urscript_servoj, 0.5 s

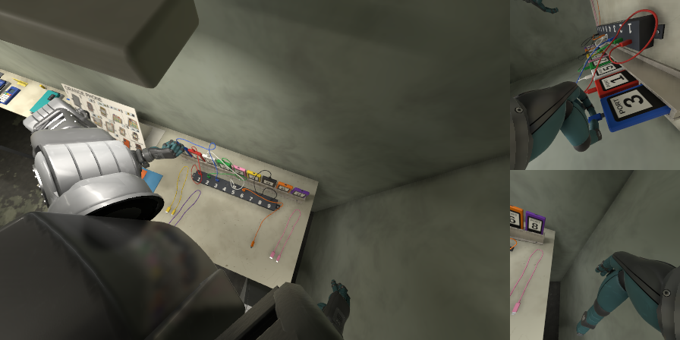R joints -54 12 4 142 5 -52 9, 251 -265 257, -1 0 -100, 100 0 -1, 96, tips 15 -12 123, 21 106 124, 4 106 125, -13 107 122. L joints -41 65 -48 64 -118 -86 109, 137 591 176, 86 43 -26, -47 88 -10, 0, tips 16 -36 106, 19 -56 108, 7 -45 63, -10 -43 56. Torso joints 695. Base. Camera 191 42 971, 19 25 -95, 80 -59 0
servoj([-0.9478, 0.2174, 0.0687, 2.4786, 0.0846, -0.8990, 0.1631]) # right
rq_move(0) # right
set_thumb([0.015, -0.012, 0.123]) # right
set_index([0.021, 0.106, 0.124]) # right
set_middle([0.004, 0.106, 0.125]) # right
set_ring([-0.013, 0.107, 0.122]) # right
servoj([-0.7127, 1.1290, -0.8331, 1.1199, -2.0546, -1.5035, 1.9076]) # left
rq_move(254) # left
set_thumb([0.016, -0.036, 0.106]) # left
set_index([0.019, -0.056, 0.108]) # left
set_middle([0.007, -0.045, 0.063]) # left
set_ring([-0.010, -0.043, 0.056]) # left
set_torso([0.695])
set_base([0.000, 0.000, 0.0000])

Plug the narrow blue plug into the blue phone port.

servoj([-0.9486, 0.2182, 0.0700, 2.4808, 0.0853, -0.9006, 0.1631]) # right
servoj([-0.7243, 1.0628, -0.7945, 1.1356, -1.9705, -1.5266, 1.7919]) # left
set_thumb([0.022, -0.052, 0.097]) # left
set_index([0.022, -0.039, 0.097]) # left
set_base([0.000, 0.000, 0.0004])
